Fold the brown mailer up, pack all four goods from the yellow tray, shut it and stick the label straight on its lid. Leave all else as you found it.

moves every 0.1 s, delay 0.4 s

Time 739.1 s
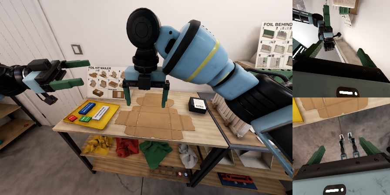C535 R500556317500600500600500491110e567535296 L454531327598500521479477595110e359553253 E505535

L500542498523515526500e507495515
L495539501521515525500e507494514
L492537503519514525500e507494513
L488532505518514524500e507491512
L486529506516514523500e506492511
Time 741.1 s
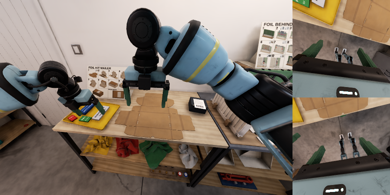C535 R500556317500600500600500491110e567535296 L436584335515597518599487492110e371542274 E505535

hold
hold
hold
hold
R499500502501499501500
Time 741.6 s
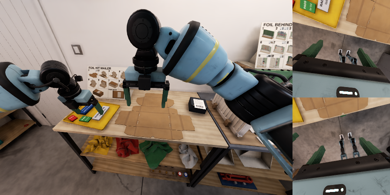C535 R500556317500600500600500491110e567535296 L434584336509598520599493490110e371541275 E505535

R497501504502498501500
R496501506504497502500
R494501508505496503500
R493500510507494504500
R491500513508492504500
R490499516510491504500
R488498518512490504500
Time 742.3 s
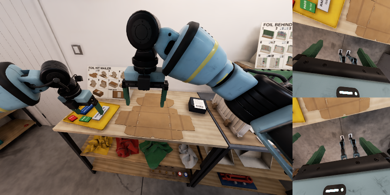C535 R499557319498600504600502493110e567535296 L434584336509598520599493490110e371541275 E505535

R487497520514489505500
R487495523517487505500
R486492525520485503500
R485488526522484502500
R484484528524483501500
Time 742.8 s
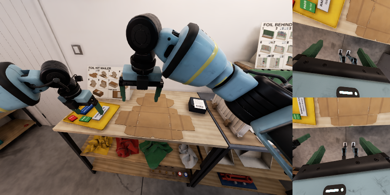C535 R494556327489597520599509510110e568536296 L434584336509598520599493490110e371541275 E505535

R485480529527482499500
R486475527531481496500e505502500
R487471525533481494500
R488468522535482492500
R488465517537483489500
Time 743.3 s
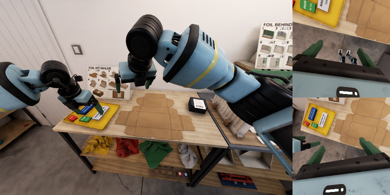C535 R486551341474583549591504541110e570536296 L434584336509598520599493490110e371541275 E505535

R488464511538483487500
R488464505539483485500
R488465498540484483500
R487467491540484481500
R485471484541484479500
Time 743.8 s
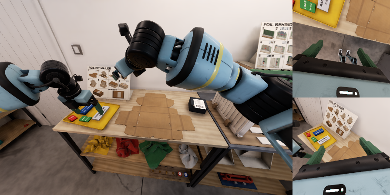C535 R479534353461546580569458559110e573534295 L434584336509598520599493490110e371541275 E505535

R484477478542484478500
R483485471542483477500
R483491466542482476500
R483499462542482475500
R484507461542482475500
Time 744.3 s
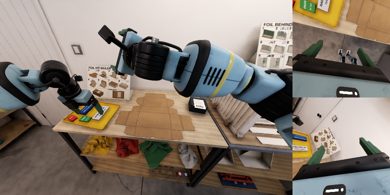C535 R472516351442499581529407521110e579531293 L434584336509598520599493490110e371541275 E505535

R487514461542482475500
R491520463541483476500
R495526467539484477500
R499532472538484478500
R503536476538483479500
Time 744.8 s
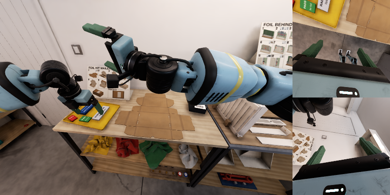C535 R462513332413481546490416446110e586529291 L434584336509598520599493490110e371541275 E505535

R508540481537484479500
R512543485536484478500
R516544489534484478500 L500500500
R521546495533484478500
R525546500531484478500e506506499
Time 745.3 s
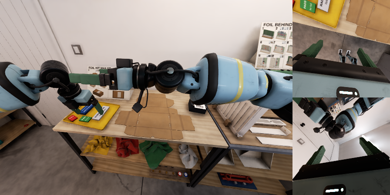C535 R460529315400503508491483402110e591532291 L434584336509598520599493490110e371541275 E505535

R528545505529485478500e505508500
R530543509526485478500e503506500
R533539511524485478500e504504499
R535536513522486479500e503504499
R536534515520487479500e504505499
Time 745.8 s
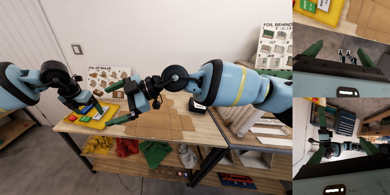C535 R471554310410544494527543414110e594536290 L434584336509598520599493490110e371541275 E505535

R536528516518488479500e503504499
R537524517516489479500e503504499
R536521516514490480500e503503499
R535518515511491481500e503503499
R533514514510492483500e503502499
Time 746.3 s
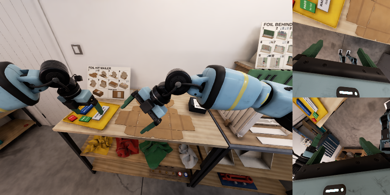C535 R489575317437577500567555451110e597539289 L434584336509598520599493490110e371541275 E505535

R530510513509493484500e503502499
R528509511507494485500e501503500
R525506510505495487500e501503500
R522505509504496488500e501503500
R519503507503496490500e501502500
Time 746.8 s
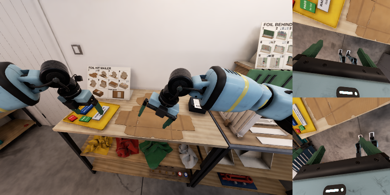C535 R509586325467594512591535478110e599541289 L434584336509598520599493490110e371541275 E505535

R515502505503497492500e501501499
R512502504502498494500e501501499
R508501503501499496500e500500500
R505502502
R502499501501500499500
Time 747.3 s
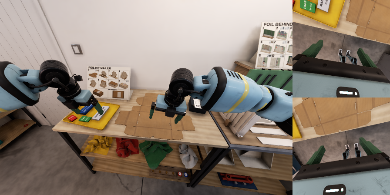C535 R523588330489597519599514490110e600543288 L434584336509598520599493490110e371541275 E505535

hold
L500500500
hold
R502503501499500500463 L503502501499500500473
R515513505494500498500 L515511505496500502500
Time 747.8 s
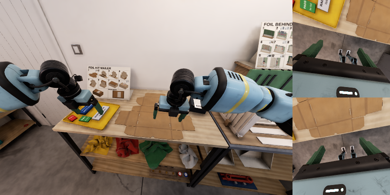C535 R527589332495598521599507492110e600543288 L434584336509598520599493490110e371541275 E505535

R530525510489500495460 L529521510493500505460e528498532
R539534515492501496473 L540528515493500506466e538500539
R541540518499501498500 L544532517495500505500e540506537
R537545518504500500500 L543537517500499502500e538510531
R530546517507499502500 L541538518504499500500e533515524
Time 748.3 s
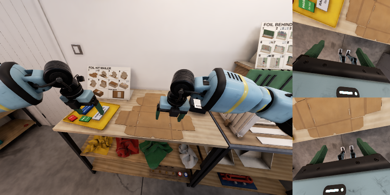C535 R529591333496598518600505492087e601544288 L437586337508598517599494490094e374541278 E505535

R522540515507499503500 L538541519506500497500e527520518
R515533512505499504500 L534545519506501495500
R507517507503500503500 L526540516505501494500
R502505502 L518531512504501495500
R499500500501500500500 L508517507503501497500
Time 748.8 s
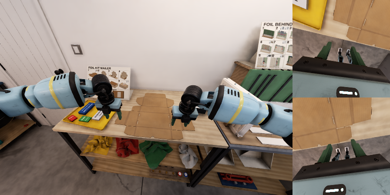C535 R549614342499599516600503491060e609555283 L459604345501599512600500491060e394545296 E505535

hold
hold
hold
L500500500
hold
